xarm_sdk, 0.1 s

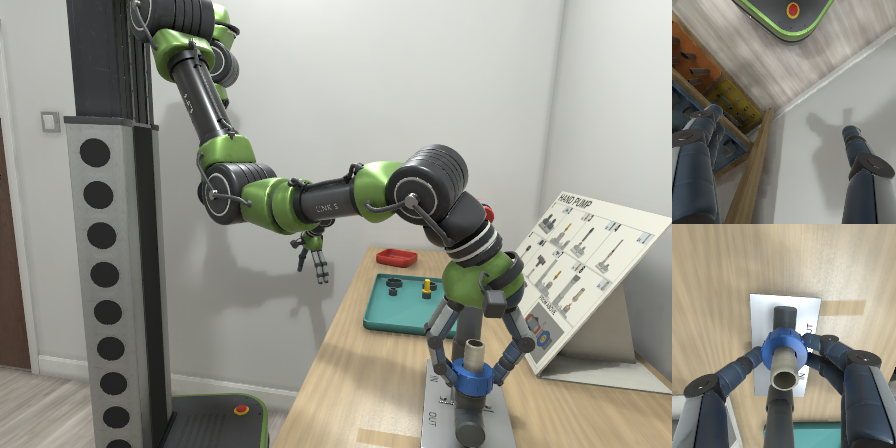R 529 -633 846, -1 0 -100, -97 22 1, 38, tips 0 -29 144, 12 27 146, -12 27 146. L 379 251 688, 0 0 -100, -50 87 0, 126, tips 0 75 145, 12 -74 147, -12 -74 147. Camera 306 -1045 1103, 12 98 -18, 99 -11 3
right.set_servo_cartesian([528.6, -633.1, 846.0, 179.6, -0.2, -102.9])
right.set_gripper_position(258)
right.move_thumb(0.0, -28.6, 144.4)
right.move_index(11.5, 26.9, 146.2)
right.move_middle(-11.5, 26.7, 145.7)
left.set_servo_cartesian([379.3, 251.2, 688.0, 179.9, -0.2, -150.2])
left.set_gripper_position(850)
left.move_thumb(0.0, 75.2, 145.4)
left.move_index(11.5, -74.1, 146.5)
left.move_middle(-11.5, -74.1, 146.5)

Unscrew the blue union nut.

right.set_servo_cartesian([528.7, -632.8, 848.2, 180.1, -0.3, -76.9])
right.set_gripper_position(158)
right.move_thumb(0.0, -6.3, 137.0)
right.move_index(11.5, 7.9, 140.2)
right.move_middle(-11.5, 8.6, 140.8)
left.set_servo_cartesian([379.0, 251.4, 688.0, 179.9, -0.2, -150.2])
